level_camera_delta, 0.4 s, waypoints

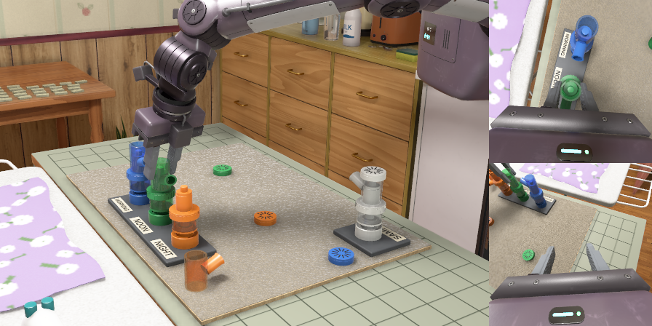R -159 345 1414, -36 70 -61, -86 0 51, 58. L -143 394 1032, -22 94 26, 77 0 64, 33. Base. Camera 1371, 0 35 94, 100 -1 0

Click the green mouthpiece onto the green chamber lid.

R497502499500500500500 L501508499499500498492 B500500500
